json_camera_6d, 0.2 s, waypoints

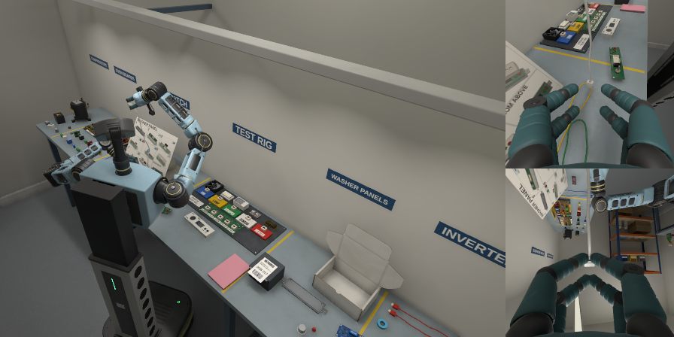R -599 -324 1577, -75 12 65, -54 46 -71, 1, tips 18 -9 129, 19 8 129, -19 4 130, -19 -5 130. L -687 6 1841, 72 68 12, -39 54 -74, 30, tips 19 23 131, 19 -23 131, -19 -23 131, -19 23 131. Base. Camera 1219, 5 -82 -57
{"right": {"position": [-0.599, -0.324, 1.577], "rotation": [0.379, 0.881, 0.283, -0.536, 0.458, -0.709], "gripper": 0.001, "thumb": [0.018, -0.009, 0.129], "index": [0.019, 0.008, 0.129], "middle": [-0.019, 0.004, 0.130], "ring": [-0.019, -0.005, 0.130]}, "left": {"position": [-0.687, 0.006, 1.841], "rotation": [0.569, -0.494, -0.657, -0.389, 0.542, -0.745], "gripper": 0.030, "thumb": [0.019, 0.023, 0.131], "index": [0.019, -0.023, 0.131], "middle": [-0.019, -0.023, 0.131], "ring": [-0.019, 0.023, 0.131]}, "base": [0.000, 0.000, 0.000]}

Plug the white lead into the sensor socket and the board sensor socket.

{"right": {"position": [-0.597, -0.349, 1.560], "rotation": [0.377, 0.881, 0.285, -0.537, 0.458, -0.708], "gripper": 0.000, "thumb": [0.018, 0.012, 0.117], "index": [0.019, -0.023, 0.107], "middle": [-0.019, -0.029, 0.104], "ring": [-0.019, 0.029, 0.104]}, "left": {"position": [-0.668, 0.014, 1.840], "rotation": [0.563, -0.455, -0.689, -0.490, 0.488, -0.722], "gripper": 0.030, "thumb": [0.019, 0.022, 0.131], "index": [0.019, -0.024, 0.131], "middle": [-0.019, -0.024, 0.131], "ring": [-0.019, 0.024, 0.131]}, "base": [0.000, 0.000, 0.000]}
